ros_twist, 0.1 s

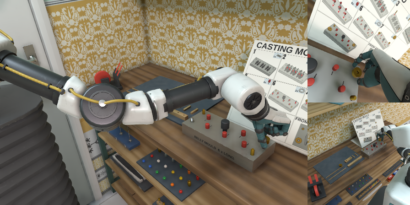R 501 -690 63, 5 -2 -100, 93 -37 5, 11, tips -2 29 124, 32 66 126, 6 44 72, -10 40 66, -21 40 59. Base. Camera -99 -854 522, 63 61 -48, 65 -75 -10

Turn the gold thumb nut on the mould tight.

twist: {linear: {x: 0.000, y: 0.000, z: 0.000}, angular: {x: 0.00, y: 0.00, z: 0.00}}
gripper: {position: 0.000}
thumb: {thumb_x: 0.029, thumb_y: 0.031, thumb_z: -0.005}
index: {index_x: -0.026, index_y: -0.031, index_z: -0.010}
middle: {middle_x: 0.000, middle_y: 0.000, middle_z: 0.000}
ring: {ring_x: 0.000, ring_y: 0.000, ring_z: 0.000}
little: {little_x: 0.000, little_y: 0.000, little_z: 0.000}
cmd_vel: {linear: {x: 0.000, y: 0.000}, angular: {z: 0.00}}
